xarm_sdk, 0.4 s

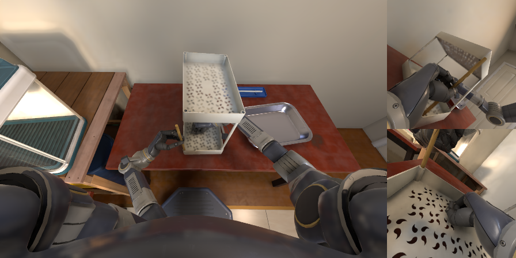R 480 -5 602, 0 37 -93, 11 92 37, 0, tips 34 69 97, 21 43 63, 6 40 64, -10 37 59, -22 37 54. L 342 53 777, -7 -99 12, -96 3 -29, 2, tips 17 -38 124, 22 -57 126, 4 -54 125, -12 -51 121, -28 -53 109. Base. Head 0 59. Camera 96 -1 1273, 52 0 -86, 1 -100 0
right.set_servo_cartesian([479.7, -5.1, 601.8, 158.5, -2.1, 174.3])
right.set_gripper_position(0)
right.move_thumb(34.3, 69.1, 96.5)
right.move_index(20.7, 43.0, 63.4)
right.move_middle(5.6, 39.9, 64.1)
right.move_ring(-9.9, 37.3, 58.8)
right.move_little(-21.8, 37.5, 54.5)
left.set_servo_cartesian([342.1, 52.5, 777.1, -67.6, -71.8, 154.6])
left.set_gripper_position(21)
left.move_thumb(16.6, -38.4, 123.9)
left.move_index(22.2, -57.4, 125.6)
left.move_middle(4.3, -54.2, 124.5)
left.move_ring(-12.0, -51.1, 121.3)
left.move_little(-27.6, -52.7, 109.5)
base.move(0.0, 0.0, 0.0)
head.move(0.4, 59.0)

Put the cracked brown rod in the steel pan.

right.set_servo_cartesian([476.8, -4.5, 581.0, 159.2, -1.1, 174.5])
right.move_thumb(30.3, 54.1, 108.5)
right.move_index(20.6, 42.3, 63.3)
right.move_middle(5.6, 39.9, 64.2)
right.move_ring(-10.0, 37.2, 58.5)
right.move_little(-21.7, 37.6, 54.8)
left.set_servo_cartesian([360.0, 53.1, 775.6, -50.6, -78.3, 137.7])
left.set_gripper_position(0)
left.move_thumb(19.7, -70.0, 108.1)
left.move_index(20.0, -39.0, 117.8)
left.move_middle(5.0, -46.8, 120.9)
left.move_ring(-11.5, -45.9, 119.2)
left.move_little(-27.5, -53.5, 109.6)
base.move(-0.1, 0.0, 0.0)
head.move(0.5, 59.0)
